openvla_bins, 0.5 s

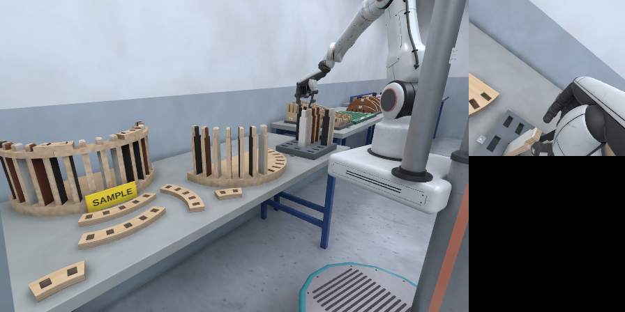R 394 -289 1346, 1 95 32, -70 -22 68, 24, tips 22 35 177, 22 98 179, 9 62 105, -14 57 94, -30 56 84. Base. Camera 402, -2 -95 -31

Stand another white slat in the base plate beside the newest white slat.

128 146 135 128 128 128 31 128 130 128 128 126 128 128 128 128 128 127 128 129 128 128 128 128 128
